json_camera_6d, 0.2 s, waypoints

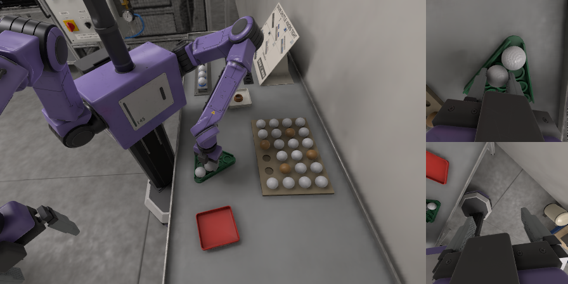R -312 201 375, 7 60 80, -66 62 -41, 94. L -12 90 812, 6 60 80, -88 -34 33, 41. Base. Camera 1623, -7 -60 -80
{"right": {"position": [-0.312, 0.201, 0.375], "rotation": [0.744, 0.502, -0.441, -0.665, 0.622, -0.414], "gripper": 0.094}, "left": {"position": [-0.012, 0.090, 0.812], "rotation": [-0.470, 0.723, -0.507, -0.881, -0.342, 0.328], "gripper": 0.041}, "base": [0.000, 0.000, 0.000]}

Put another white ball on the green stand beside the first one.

{"right": {"position": [-0.313, 0.200, 0.376], "rotation": [0.744, 0.502, -0.441, -0.665, 0.622, -0.414], "gripper": 0.094}, "left": {"position": [-0.012, 0.093, 0.815], "rotation": [-0.469, 0.721, -0.509, -0.881, -0.341, 0.329], "gripper": 0.001}, "base": [0.000, 0.000, 0.000]}
